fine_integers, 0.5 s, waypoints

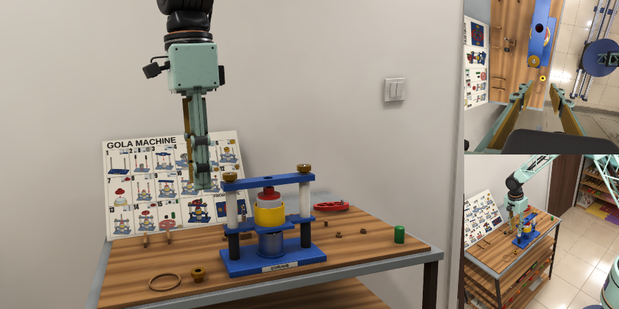R 779 52 1116, 0 0 -100, -99 17 0, 50. Base. Camera 144 268 1270, 90 -41 -18, -42 -90 -6
77855,5248,111568,20270,-23976,68,4953,0,0,0

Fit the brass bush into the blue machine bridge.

77459,7302,96467,22963,-21481,-20,4953,-3,5,1
